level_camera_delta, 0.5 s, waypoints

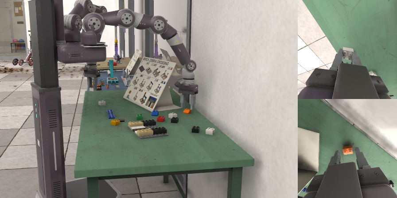R 209 443 1811, -1 100 0, 81 1 -59, 49. L -368 413 2209, 0 100 1, 89 0 -45, 31. Base. Camera 480, 0 22 98, 100 0 0

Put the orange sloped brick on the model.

R499519498500499499460 L500500500500500500469 B500500500
